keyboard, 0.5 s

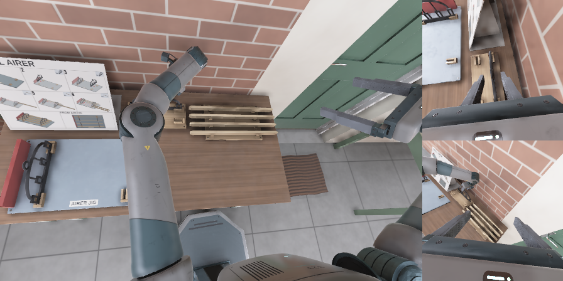R 418 365 293, -43 62 65, 74 -16 65, 128. L -92 756 504, -53 85 -4, -8 0 100, 49. Base. Camera 1755, 17 92 37, 98 -18 0

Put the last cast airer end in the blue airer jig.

L> a16 f27 s1
